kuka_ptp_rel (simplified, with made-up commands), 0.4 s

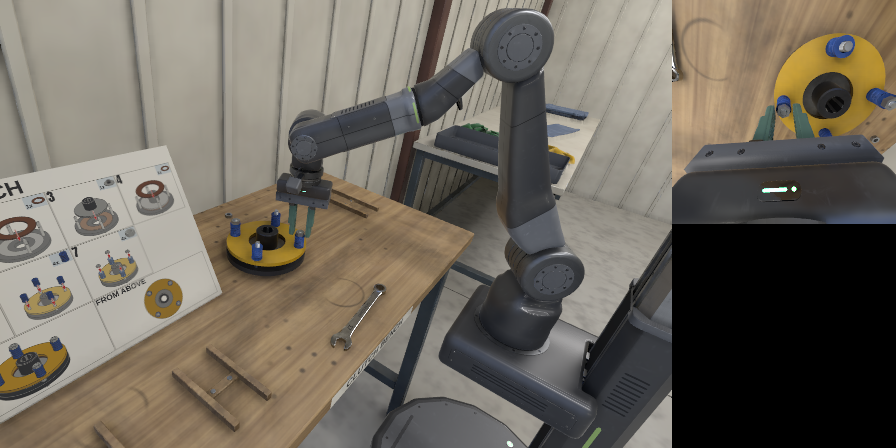R joints -32 35 82 0 64 94, 524 212 84, 0 0 -100, 88 47 0, 25. Torso joints 411. Base. Camera 71 816 536, 45 -75 -49, -81 -57 13

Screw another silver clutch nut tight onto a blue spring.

PTP_REL {A1 -0.01, A2 0.06, A3 -0.05, A4 -0.06, A5 0.09, A6 -48.12}
